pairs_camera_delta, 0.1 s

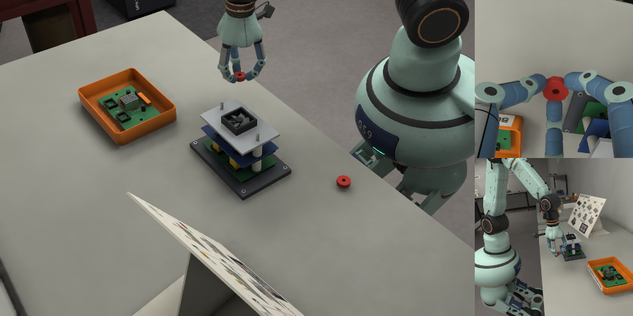R 4 -187 1097, -1 71 71, 28 68 -68, 22, tips 0 -17 147, 18 10 146, -17 10 146. Base. Camera 732, 0 -71 -70

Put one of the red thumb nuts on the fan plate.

position x=-9 y=+9 z=-42 rotation rx=-0.2 ry=-17.4 rz=-17.7 grip=-15 thumb thumb_x=+0 thumb_y=+9 thumb_z=-4 index index_x=-12 index_y=-7 index_z=-6 middle middle_x=+11 middle_y=-7 middle_z=-6
